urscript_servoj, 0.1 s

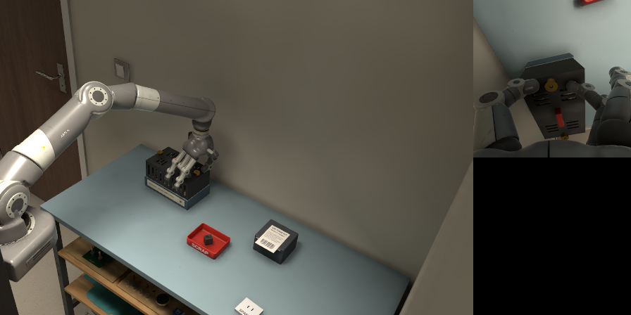R joints 2 67 -46 59 19 87 141, 708 -277 141, -4 2 -100, -87 49 5, 49, tips 0 -35 161, 30 110 168, 0 37 165, -30 111 167. Torso joints 874. Base. Camera -629 -861 1272, 77 25 -58, 37 -93 9
servoj([0.0405, 1.1704, -0.8085, 1.0243, 0.3352, 1.5110, 2.4605])
rq_move(173)
set_thumb([0.000, -0.035, 0.161])
set_index([0.030, 0.110, 0.168])
set_middle([0.000, 0.037, 0.165])
set_ring([-0.030, 0.111, 0.167])
set_torso([0.874])
set_base([0.000, 0.000, 0.0000])

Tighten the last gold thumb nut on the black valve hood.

servoj([0.0442, 1.1769, -0.8067, 1.0152, 0.3335, 1.5151, 2.4603])
rq_move(153)
set_thumb([0.000, -0.044, 0.167])
set_index([0.030, 0.123, 0.158])
set_middle([0.000, 0.041, 0.169])
set_ring([-0.030, 0.122, 0.159])
set_base([0.000, 0.000, -0.0002])
